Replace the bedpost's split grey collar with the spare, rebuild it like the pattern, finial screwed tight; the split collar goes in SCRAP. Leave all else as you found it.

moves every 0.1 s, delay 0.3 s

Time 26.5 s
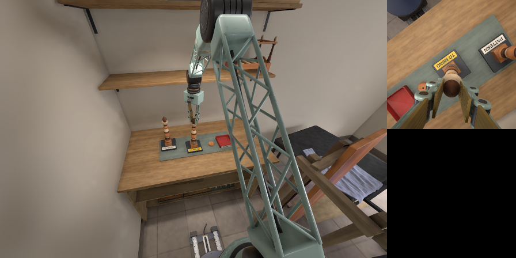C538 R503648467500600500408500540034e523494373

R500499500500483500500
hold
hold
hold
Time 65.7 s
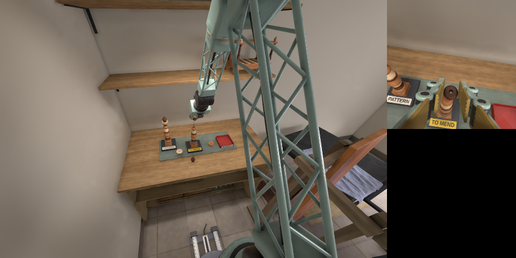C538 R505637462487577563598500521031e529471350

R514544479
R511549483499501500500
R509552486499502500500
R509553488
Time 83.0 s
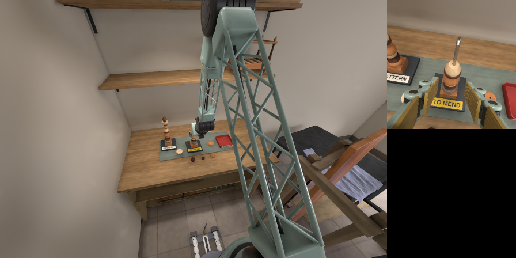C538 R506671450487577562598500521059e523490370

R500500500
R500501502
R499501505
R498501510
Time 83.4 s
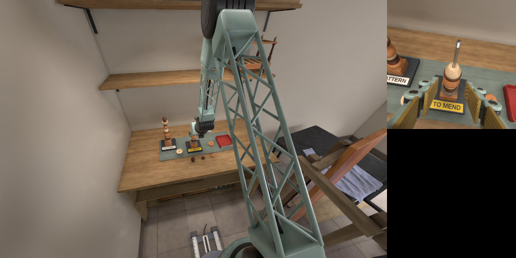C538 R506671451486577563598500521059e523491371

R496502518
R495503524
R494504524
R495503521
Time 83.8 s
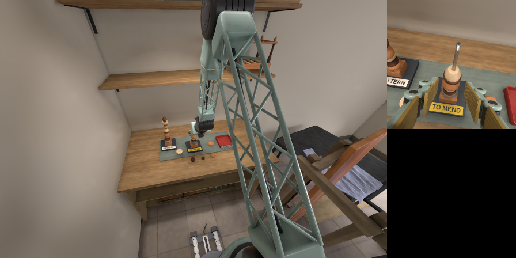C538 R506671454486577563598500521058e524492372

R496502516
R497501512
R498501506
hold
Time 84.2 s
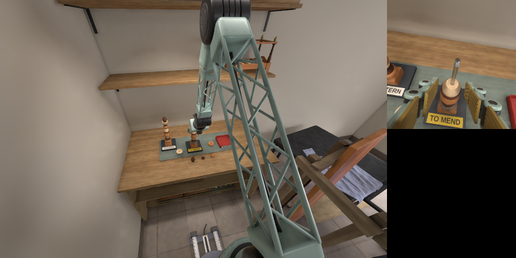C538 R503673464486577562598500521059e523495375

hold
R500500500501500500475
hold
R500500500500500500500
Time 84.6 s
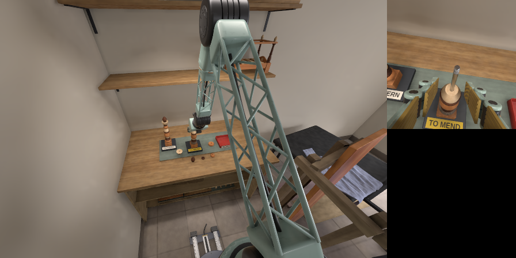C538 R503673466486577563598500521059e522497376

hold
hold
hold
hold
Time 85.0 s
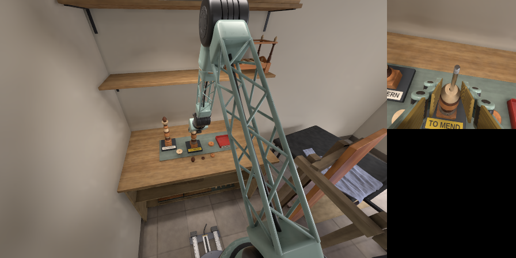C538 R503673466486576563598500521041e522497376

R500500500500500500490
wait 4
R500492500
R500483500
R500470500
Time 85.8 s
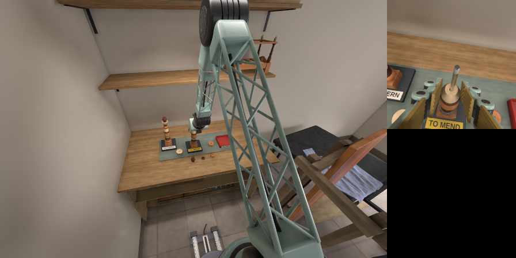C538 R503673466486577563598500521041e522497376

R500461500
R500455500
R500452500
R500455500
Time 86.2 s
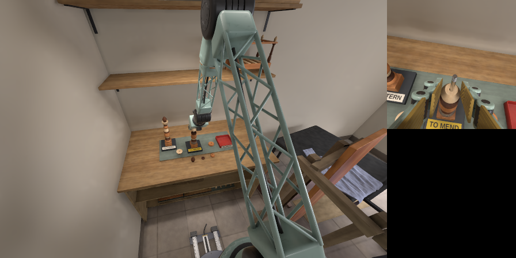C539 R503665466486576563598500521041e523492372

R499458498
R496468492
R492478484500499500500
R488491476500498500500
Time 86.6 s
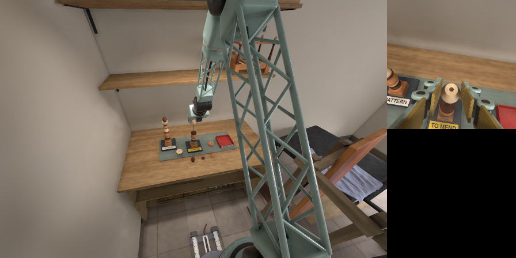C538 R503645466486577563598500521041e526478359

R485502470500497500500
R482517467500496500500
R481531467499496500500
R482542472499496500500
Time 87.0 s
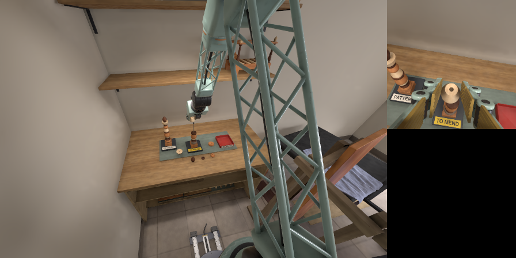C538 R499638458485577563597500523041e526471349

R483548476499496501500
R485551479499496501500
R486552480500496500500
R486553480500497500500
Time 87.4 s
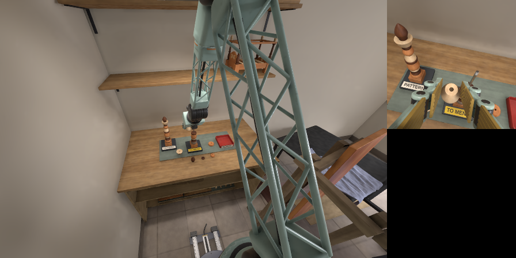C538 R492651446483576562596499528041e519474352

R486552480500497500500
R486552481499497500500
R486552480499497501500
R486552481499497501500
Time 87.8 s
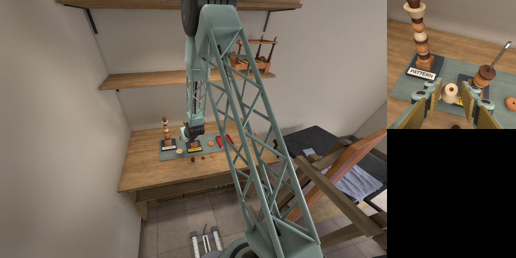C538 R486672437480576562595499532041e510489366

R487553482500497500500
R488553484500497500500
R491553487500497500500
R495547491
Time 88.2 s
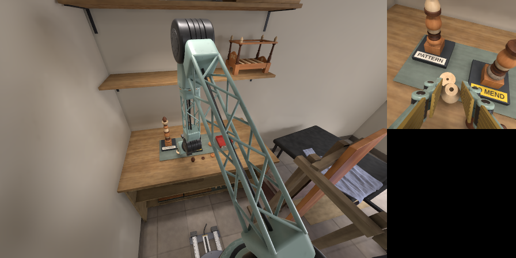C538 R479697428477577560593500537041e497515381

R497539495
R499527498
R500518500499500500517
R501509500
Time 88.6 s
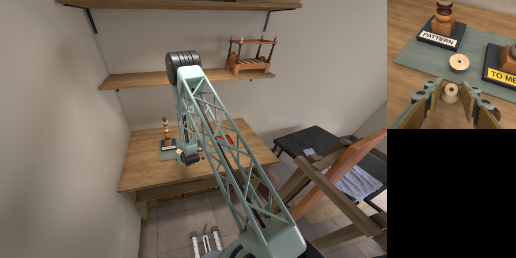C539 R476715425475576560592500539041e491532388

hold
hold
hold
hold
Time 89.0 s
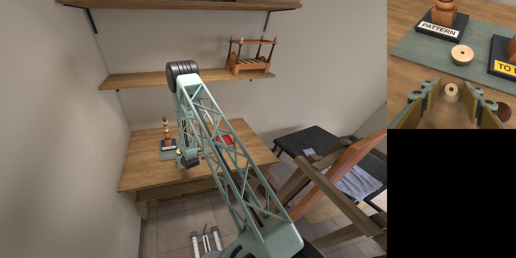C538 R476722425475577559592500539056e490541392

R500493500
R500484500
R501470500
R503461502
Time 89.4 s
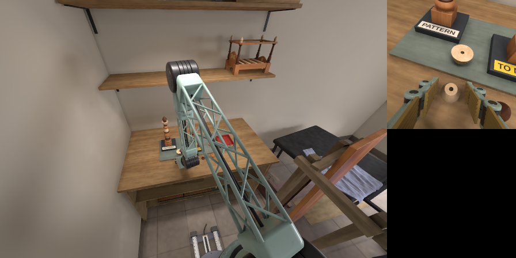C538 R476722425475577559592500539058e490540392

R508453508500502500500
R516452512500503500506
R524456518500504500500
R530461523500505500500
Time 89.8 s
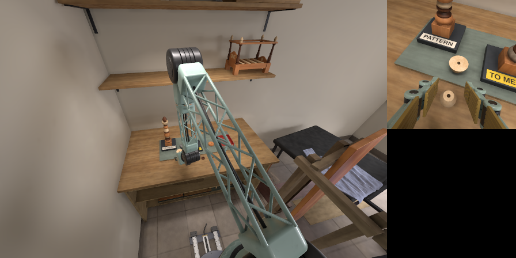C538 R477708425475577559592500539058e493529388

R533465527500506500500
R535467528500507500500
R536469529500507500500
R534471528500506500500
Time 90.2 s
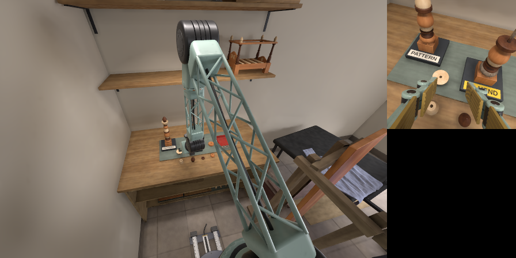C538 R488691433479577561594500533064e504510380

R528476525501505499500
R521482522501504499500
R510490517501503499500
R503496513
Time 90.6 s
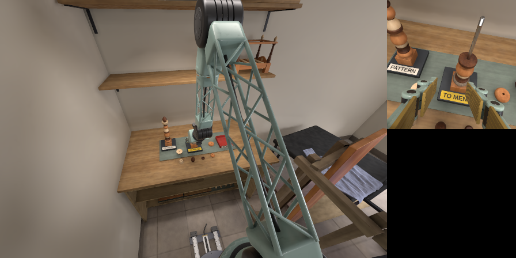C538 R503677446484577562597501524064e521496375

R499500507
hold
hold
hold
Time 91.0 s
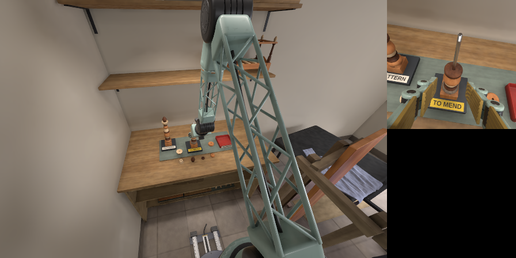C538 R506674451486577563598500522064e524494374

hold
hold
R499500504
R498501510
R496503518
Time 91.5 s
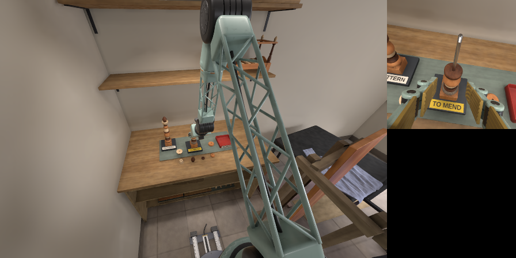C538 R506674451486576563598500522064e523494374

R495504523
R495503524
R495502522
R496501517
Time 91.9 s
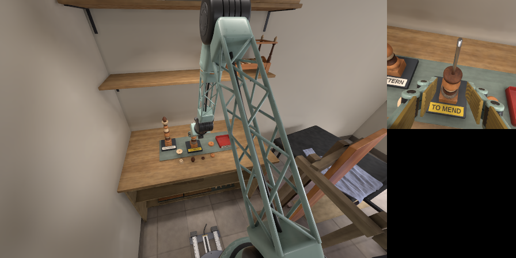C538 R505675455486576563598500522064e523496375

R497502512
R499501506
hold
hold
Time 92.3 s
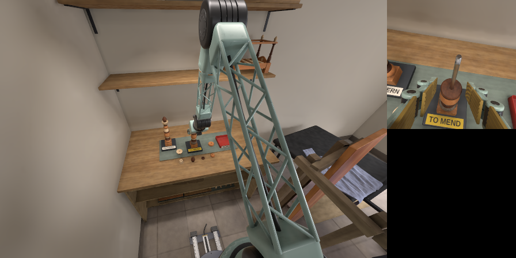C538 R503676464486577563598500522064e522498377

R500500499500500500475
R500500500
hold
hold
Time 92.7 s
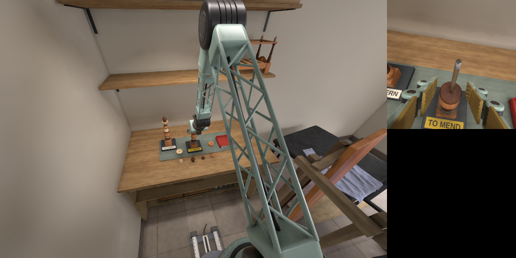C538 R503676466486577563598500522064e522499378

hold
hold
hold
hold
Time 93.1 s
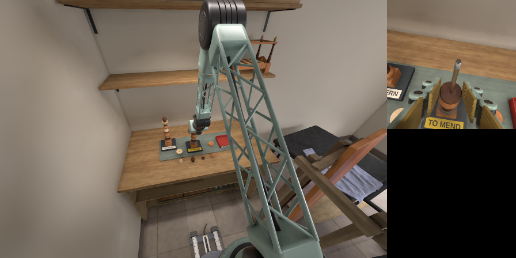C538 R503676466486577563598500522047e522499378

R500492500
R500483500
R500471499
R500462500
R500456500
R500453500
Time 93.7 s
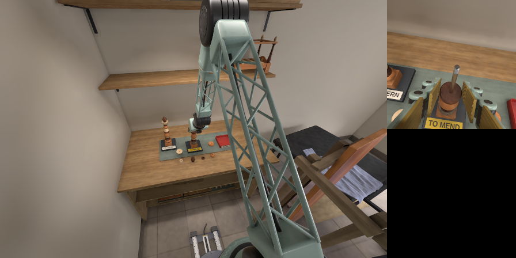C538 R503670466486576563598500522047e523494374

R500454501
R500455500
R502461497
R505470493500501500500
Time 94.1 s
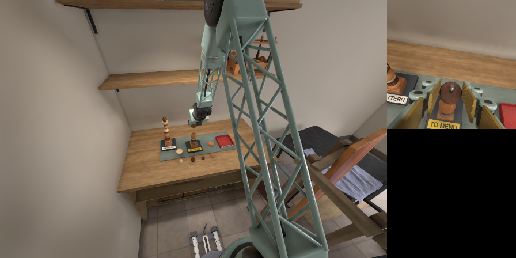C538 R503653466486577563598500522047e525484365

R510481484
R514491476500501500500
R519504470500502500500
R521516468500502500500
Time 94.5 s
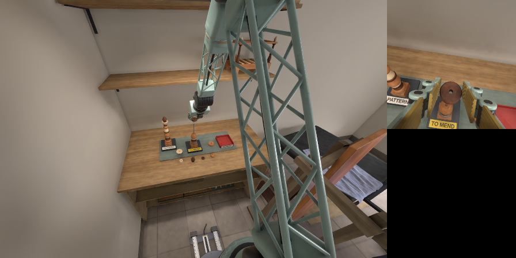C538 R504639464487577563598500521047e528473353

R522530468500502500500
R522540469499503500500
R520546473
R518548476499502499500
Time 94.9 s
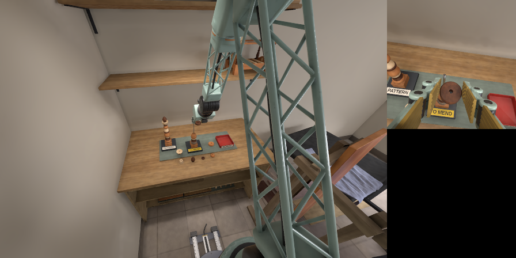C538 R512641451488576564598500519047e531469349

R517548477499502499500
R517548477500503500500
R517548476
R517549477500502500500
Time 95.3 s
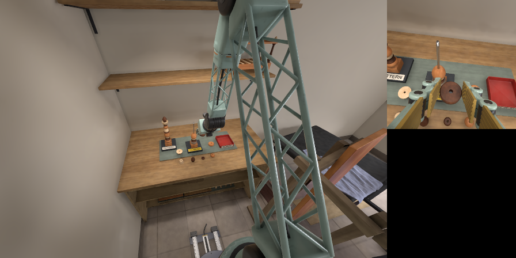C538 R520660440490576564599500516047e532478360

R517549477499502499500
R517549477499503499500
R516548477499503500500
R515549479500503500500
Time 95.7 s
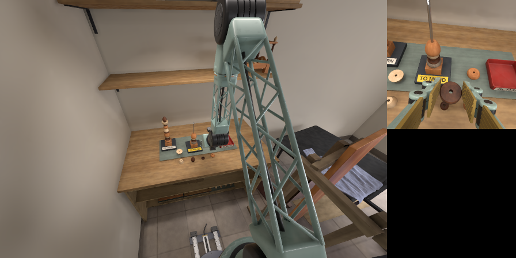C538 R527680430491576564599501513047e534495377

R514551481
R512551485500502499500
R507545490
R503538495
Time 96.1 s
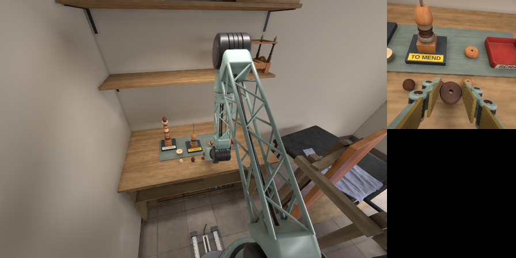C538 R534701421494576564600500509047e536518393

R501527498
R501517499499500500517
R500508499
hold
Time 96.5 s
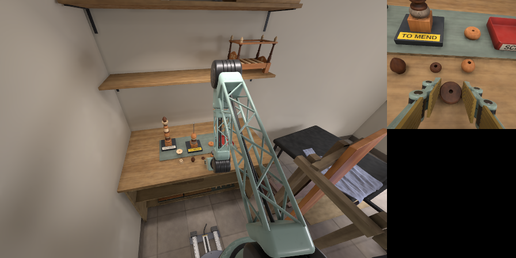C538 R536719417495576565600500508047e537542404

hold
hold
hold
hold
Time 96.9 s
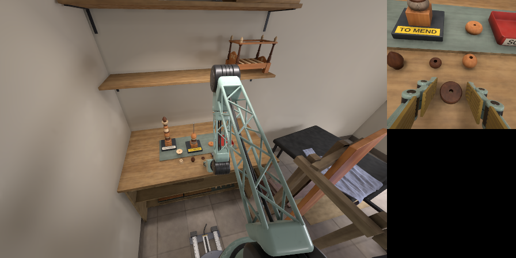C538 R536722417495577564600500508064e537547406

hold
R500494500
R499486501
R496476504
R492470509500499500504
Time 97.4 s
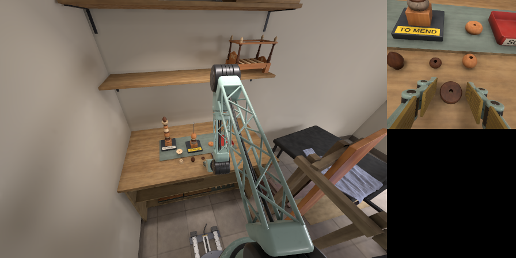C538 R536722417495577564600500508064e537547406

R484468516500498500500
R477467523500496500500
R472470528500496500500
R471472530500496500500
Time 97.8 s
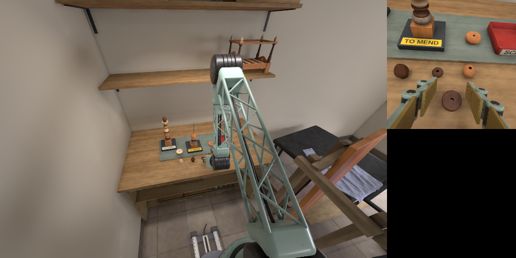C538 R534711419494577564600500509065e536537402

R469473530500496500500
R469473531500496500500
R470473531500496500500
R472476531500496501500
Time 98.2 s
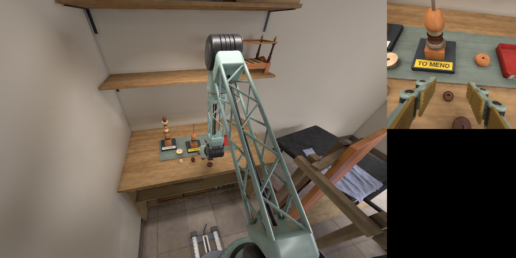C538 R523699431491576564599500514068e529519392

R476480527500497501500
R482485523500497501500
R488492517
R494497513
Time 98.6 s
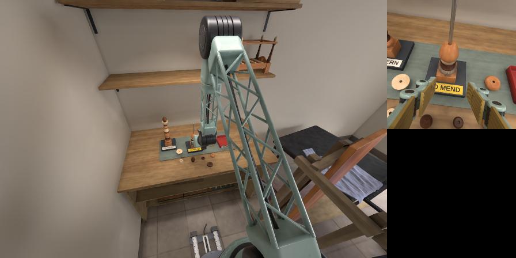C538 R510689444488577563598500519068e523507384

R498500507
R500500502501500500500
hold
hold
